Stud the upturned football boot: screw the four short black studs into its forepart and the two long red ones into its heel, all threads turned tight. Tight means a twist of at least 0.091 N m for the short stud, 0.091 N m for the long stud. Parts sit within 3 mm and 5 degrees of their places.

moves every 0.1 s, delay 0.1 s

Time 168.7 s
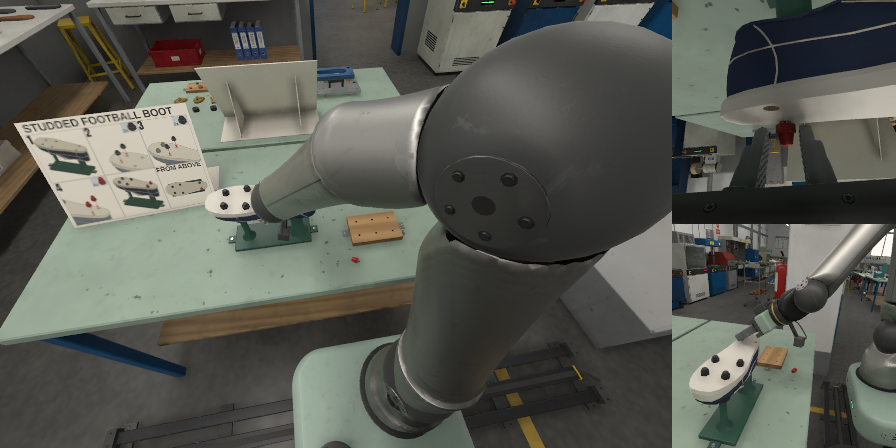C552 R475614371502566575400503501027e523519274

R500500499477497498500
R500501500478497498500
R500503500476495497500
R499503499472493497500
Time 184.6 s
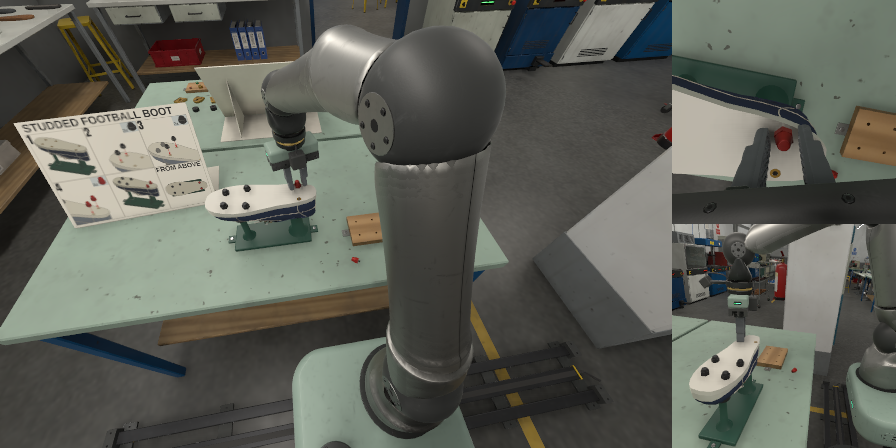C552 R475616370500600500580500561025e516526297

R500500500500446500500e502500501
R500500500500446500500
R499500500500445500500
R501500501500445500500
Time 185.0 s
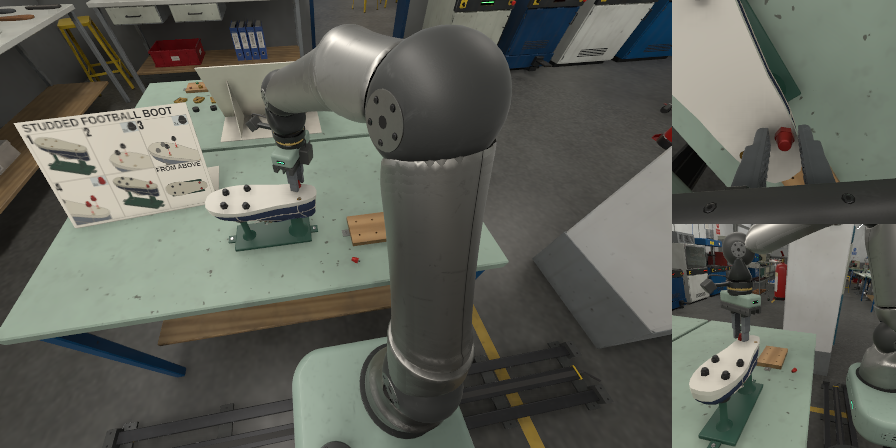C552 R475616370500600500509500600025e518526297

R500500500500446500500
R500500500500445500500
R500500500500445500500
R500500500500446500500
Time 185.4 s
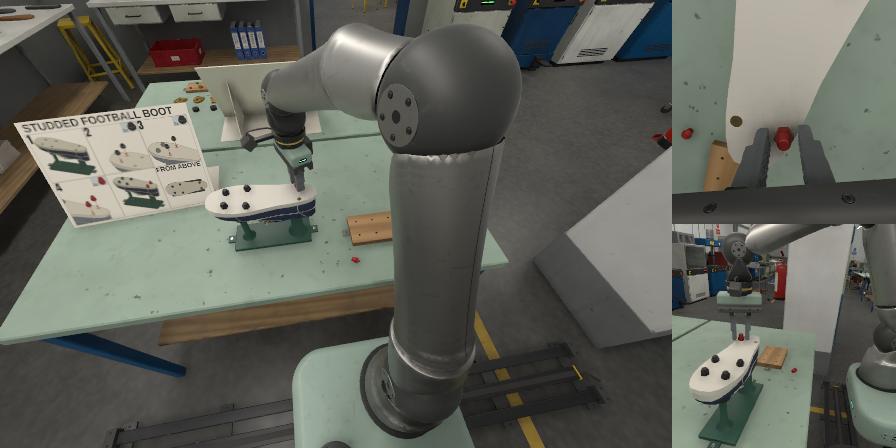C552 R475616370500600500425500566025e520526299

R500501500500445500500
R500500500500445501500
R500500500500446501500
R500500500500448500500
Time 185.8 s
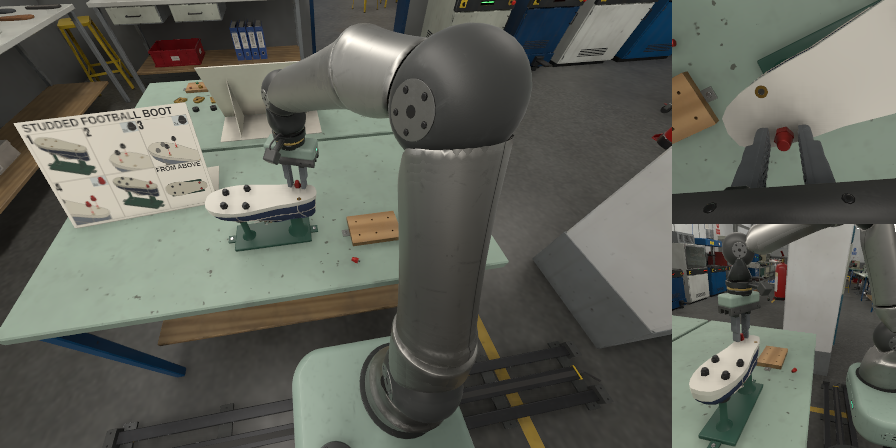C552 R475616370500600500400500499025e523526301

R500500500500456500500
R500500500500468500500
R500500500500483500500
hold
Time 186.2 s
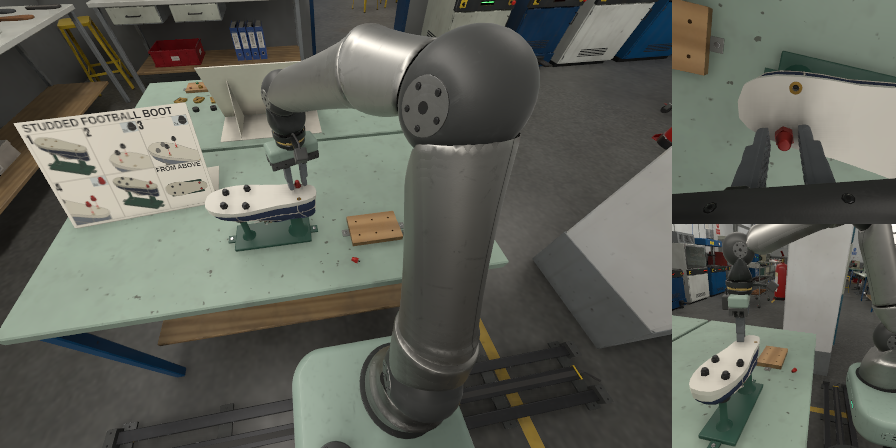C552 R475616370500600500412500452025e525527302

hold
R500500499500500500475
hold
hold
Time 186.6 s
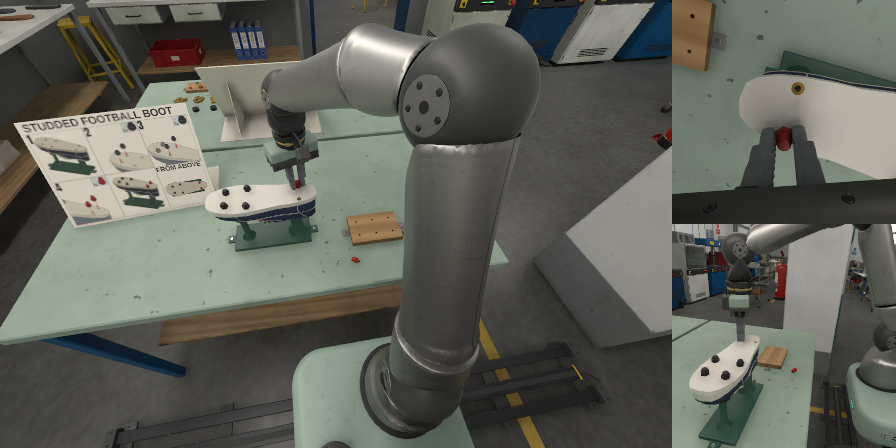C552 R475616370500600500413500451015e525527302

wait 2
R500500500500508500500
R500500500500519500500
R500500500500532500500
R500500500500544500500
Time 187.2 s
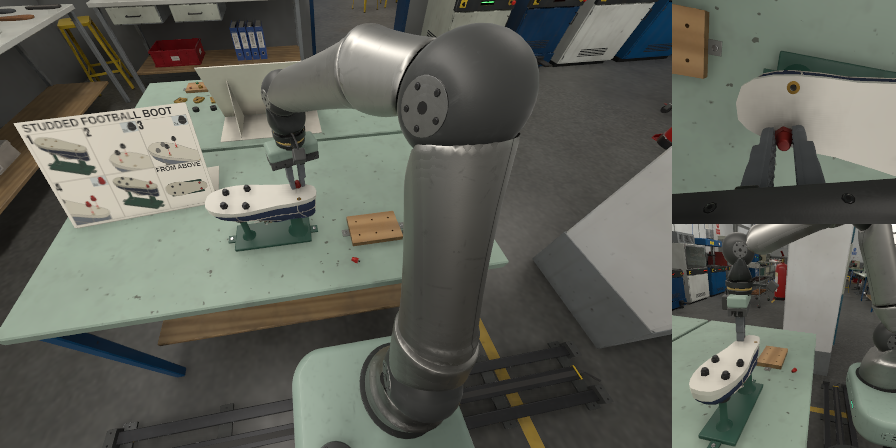C552 R475616370500600500405500470015e524526301

R500500500500551500500
R500500500500553500500
R500500500500553500500
R500500500500553500500
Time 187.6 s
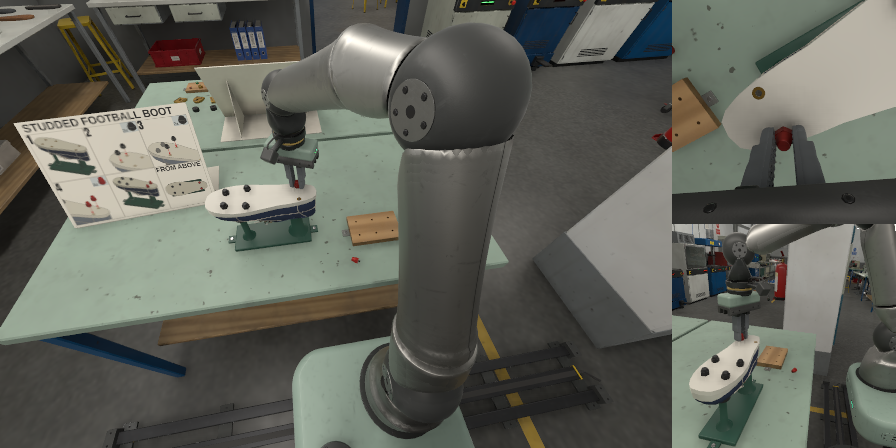C552 R475616370500600500410500544015e521526299

R500500500500553500500
R500500500500553500500
R500500500500553500500
R500500500500553500500
